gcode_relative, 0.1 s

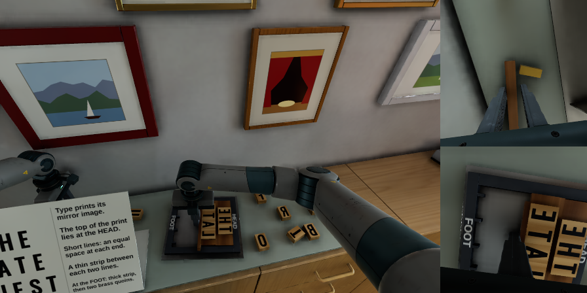R 596 -20 33, 6 -1 -100, -17 -98 0, 0. L 717 426 37, 0 0 -100, -99 10 0, 30. Base. Camera 166 -14 717, 77 -16 -62, -20 -98 1

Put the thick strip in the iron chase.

T1 G91 G1 X0.0 Y0.0 Z0.0 A0.0 B0.0 C0.0 S0.5
